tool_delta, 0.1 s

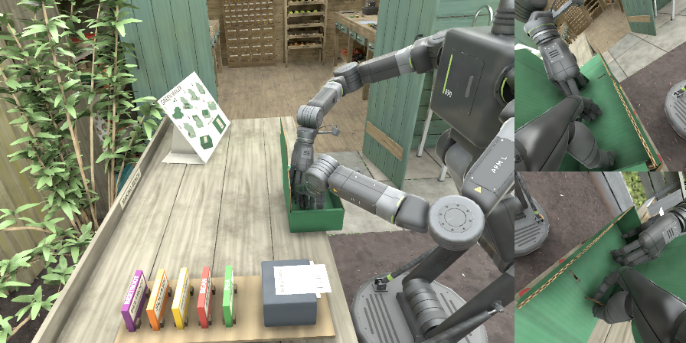R 105 630 989, -33 91 26, 5 29 -95, 41, tips 12 35 125, 21 50 118, -1 132 117, -13 115 119, -28 96 107. L 139 641 822, 0 100 -4, 15 -3 -99, 69, tips 15 -4 124, 21 -87 125, 4 -89 125, -12 -90 122, -28 -92 108. Base. Camera 1519, -3 51 86, 100 5 0

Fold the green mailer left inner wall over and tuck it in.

R495492475499501503502t500499500i500501500m500500500r500500500l500502499 L502505517494500499507t500499500i499491501m499495502r500500500l500500500 B500500500
